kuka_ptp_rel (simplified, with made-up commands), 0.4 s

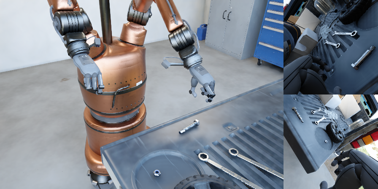R joints 14 15 -5 114 -33 7 3, 499 -328 970, 6 -8 -100, 100 3 6, 26, tips 13 12 91, 13 65 92, 5 37 63, -8 34 56. L joints -37 62 -31 76 -30 14 49, 658 -19 904, 11 0 -99, -99 0 -11, 26, tips 13 -13 91, 13 -65 92, 5 -37 63, -8 -34 56. Torso joints 67. Camera 1070 -562 1326, -69 50 -52, 59 81 -1

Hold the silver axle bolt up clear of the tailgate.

R: PTP_REL {A1 -6.53, A2 12.67, A3 -5.35, A4 -14.80, A5 -2.08, A6 -0.96, A7 2.83}
R: GRIP(17.7)
R: SET_thumb({thumb_x 0.1, thumb_y 0.1, thumb_z -0.5})
R: SET_index({index_x -0.1, index_y -1.3, index_z -0.8})
L: PTP_REL {A1 -1.22, A2 8.89, A3 -2.73, A4 -10.37, A5 1.48, A6 0.80, A7 4.12}
L: GRIP(17.6)
L: SET_thumb({thumb_x 0.1, thumb_y -0.1, thumb_z -0.5})
L: SET_index({index_x 0.2, index_y 1.3, index_z -0.8})
